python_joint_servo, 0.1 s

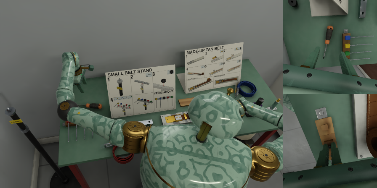R joints 84 50 -105 101 -125 81 -82, 447 -262 26, 0 0 -100, 92 39 0, 9. L joints 73 83 -59 70 -129 121 -138, 388 621 214, 2 -14 -99, -99 -12 0, 52. Torso joints 377. Base. Camera -340 147 1188, 61 11 -79, 21 -98 3
right.servo_j([1.461, 0.873, -1.827, 1.763, -2.189, 1.416, -1.431])
right.gripper.move(0.009)
left.servo_j([1.266, 1.456, -1.028, 1.219, -2.252, 2.116, -2.417])
left.gripper.move(0.052)
torso.move(0.377)
base.move(0.000, 0.000, 0.000)

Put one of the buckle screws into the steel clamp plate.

right.servo_j([1.461, 0.874, -1.827, 1.765, -2.190, 1.415, -1.430])
right.gripper.move(0.006)
